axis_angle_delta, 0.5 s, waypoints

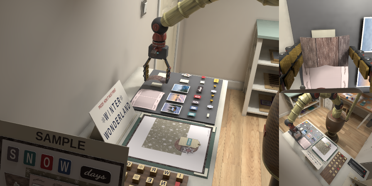R 739 -193 59, -1 0 -100, -100 1 1, 95. Base. Camera 415 1258 729, 24 -86 -45, -96 -29 4

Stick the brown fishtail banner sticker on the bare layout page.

position: -8.2 17.3 1.1
base: 0.0 0.0 0.0
